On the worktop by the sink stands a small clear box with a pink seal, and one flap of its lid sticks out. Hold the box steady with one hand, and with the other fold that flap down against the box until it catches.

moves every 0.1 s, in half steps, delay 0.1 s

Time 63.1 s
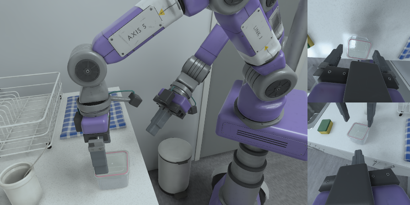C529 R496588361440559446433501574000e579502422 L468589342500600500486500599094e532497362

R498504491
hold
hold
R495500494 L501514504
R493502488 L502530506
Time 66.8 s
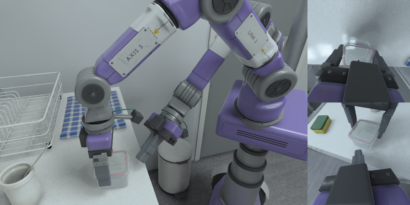C529 R490600351440557444432500573000e573518413 L468601343500600500487500599094e528501361

R546470543500500500540e540446508
R540466539500500500540e536450515
R535464533500500500540e531454519 L500496500
R530468527500500500540e527460520 L500478500
R523472522500500500540e520466517 L500456500
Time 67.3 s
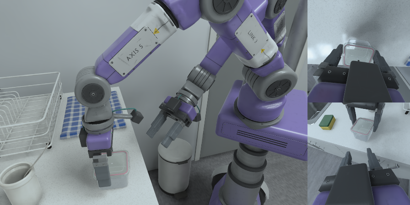C529 R501591361440557444431500573057e583505416 L468600343500600500487500599094e529501361

R517478517502500499530e516476516 L500434500
R513482513e512482511 L500422500
R509490508 L502422499
R504492505 L500430500
R503498503 L500460500
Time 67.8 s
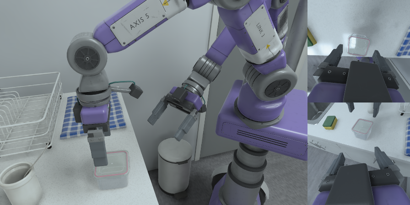C529 R505586365440557444432500573094e587498419 L468581343499600500487500599094e535495362

L500486500
hold
hold
hold
hold
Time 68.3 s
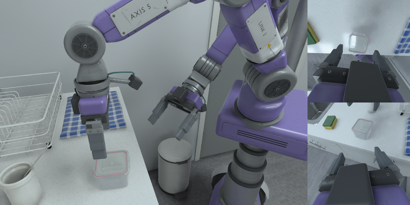C529 R506586365440558444432500573094e587498419 L468578343499600500487500599094e536493362

hold
hold
hold
hold
hold
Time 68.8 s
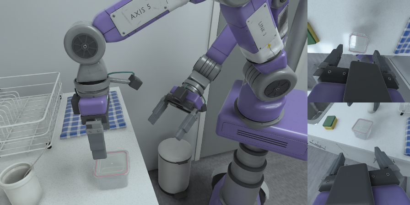C529 R506586365440558444432500573094e587498419 L468578343500600500487500599094e536493362

done
